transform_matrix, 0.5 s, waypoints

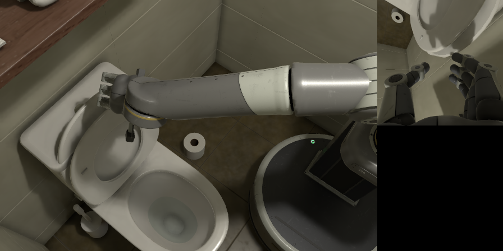R 411 -633 961, -25 -58 -77, 57 -73 36, 50, tips 0 -38 175, 30 35 178, 0 35 178, -30 35 178. Camera 713 -197 1765, -36 -28 -89, -62 79 1
matrix: 0.780 0.572 -0.252 0.411 0.351 -0.735 -0.581 -0.633 -0.518 0.365 -0.774 0.961; gripper: 0.050; thumb: 0.000 -0.038 0.175; index: 0.030 0.035 0.178; middle: 0.000 0.035 0.178; ring: -0.030 0.035 0.178

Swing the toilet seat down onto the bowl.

matrix: 0.989 0.014 0.149 0.421 0.084 -0.877 -0.474 -0.659 0.124 0.481 -0.868 0.935
